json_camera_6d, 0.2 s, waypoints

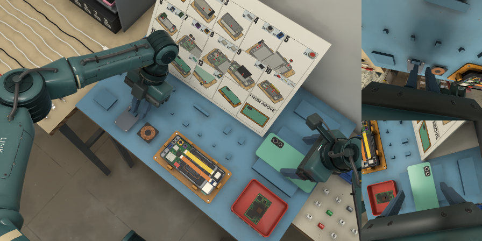R 280 86 807, -27 12 96, 63 -73 27, 90. L -111 -24 889, -33 66 68, 77 60 -21, 19. Base. Camera 861, 1 -34 -94
{"right": {"position": [0.280, 0.086, 0.807], "rotation": [-0.728, -0.675, -0.123, 0.631, -0.729, 0.266], "gripper": 0.090}, "left": {"position": [-0.111, -0.024, 0.889], "rotation": [0.543, -0.453, 0.707, 0.772, 0.601, -0.209], "gripper": 0.019}, "base": [0.000, 0.000, 0.000]}

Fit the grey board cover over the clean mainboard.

{"right": {"position": [0.280, 0.086, 0.807], "rotation": [-0.728, -0.675, -0.123, 0.631, -0.729, 0.266], "gripper": 0.090}, "left": {"position": [-0.111, -0.019, 0.896], "rotation": [0.543, -0.453, 0.707, 0.772, 0.601, -0.208], "gripper": 0.019}, "base": [0.000, 0.000, 0.000]}
